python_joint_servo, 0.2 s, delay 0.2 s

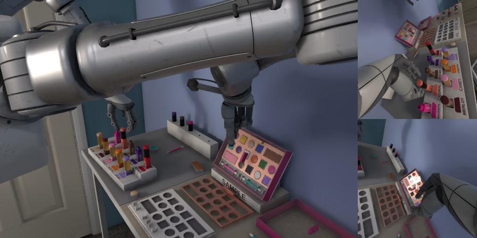R joints 86 86 -93 122 -110 40 -137, 524 -259 250, -1 0 -100, 92 39 -1, 14, tips 15 30 134, 16 72 136, 7 47 80, -11 43 71. L joints 106 57 -142 107 -147 -10 -120, 527 237 122, 0 0 -100, -43 90 0, 33, tips 15 -27 134, 26 -77 135, 6 -75 135, -11 -45 68. Torso joints 792. Camera -79 -683 614, 64 66 -39, 71 -71 -3
right.servo_j([1.497, 1.508, -1.629, 2.131, -1.921, 0.705, -2.393])
right.gripper.move(0.014)
right.move_thumb(0.015, 0.030, 0.134)
right.move_index(0.016, 0.072, 0.136)
right.move_middle(0.007, 0.047, 0.080)
right.move_ring(-0.011, 0.043, 0.071)
left.servo_j([1.856, 1.001, -2.479, 1.865, -2.559, -0.169, -2.090])
left.gripper.move(0.033)
left.move_thumb(0.015, -0.027, 0.134)
left.move_index(0.026, -0.077, 0.135)
left.move_middle(0.006, -0.075, 0.135)
left.move_ring(-0.011, -0.045, 0.068)
torso.move(0.792)

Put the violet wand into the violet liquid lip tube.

right.servo_j([1.497, 1.506, -1.630, 2.129, -1.920, 0.705, -2.395])
right.gripper.move(0.013)
right.move_thumb(0.015, 0.029, 0.134)
right.move_index(0.016, 0.071, 0.136)
left.servo_j([1.920, 0.997, -2.471, 1.826, -2.389, -0.021, -1.934])
left.move_thumb(0.014, -0.026, 0.134)
left.move_index(0.025, -0.076, 0.135)
left.move_middle(0.006, -0.074, 0.135)
left.move_ring(-0.011, -0.043, 0.071)
